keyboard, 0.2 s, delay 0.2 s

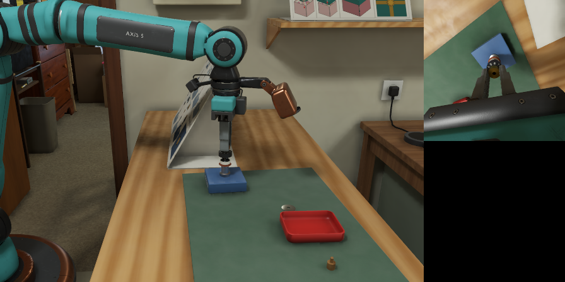R 33 333 875, 0 100 -1, 20 0 98, 20. Base. Camera 450, 0 35 94, 100 0 0

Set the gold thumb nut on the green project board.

> r1 q1 x4
